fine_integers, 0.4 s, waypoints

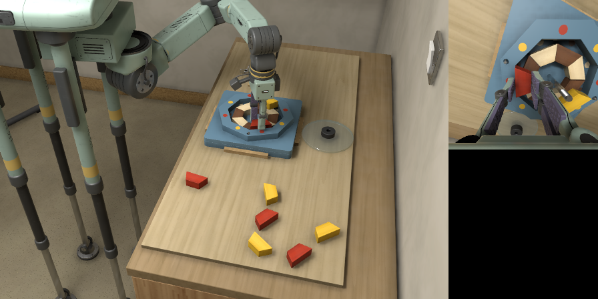R 595 -53 943, 1 0 -100, -26 97 0, 30. Base. Camera 616 -1156 1771, -8 76 -65, 99 11 0
59549,-5336,94320,-4126,31082,-66,3018,0,0,0

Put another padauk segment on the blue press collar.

59449,-5426,94640,-4053,31095,-64,4361,-20,3,0
